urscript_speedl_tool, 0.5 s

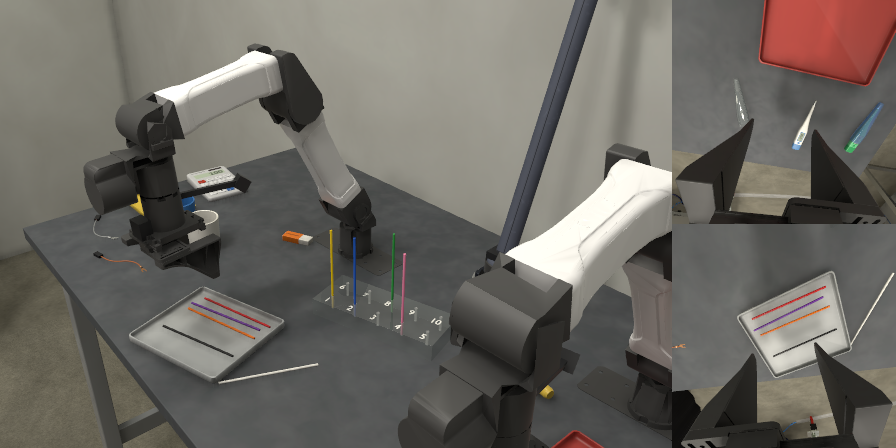R -224 540 892, 5 100 0, 68 -3 -73, 75. L 169 547 449, 3 100 4, 62 2 -78, 75. Camera 655, -1 47 88, 100 2 0

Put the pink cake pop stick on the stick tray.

speedl(in_tool([0.056, 0.059, -0.023, -0.10, -0.15, -0.15]), a=5) # right
rq_move(139) # right
speedl(in_tool([0.000, 0.000, 0.000, 0.00, 0.00, 0.00]), a=5) # left
rq_move(0) # left
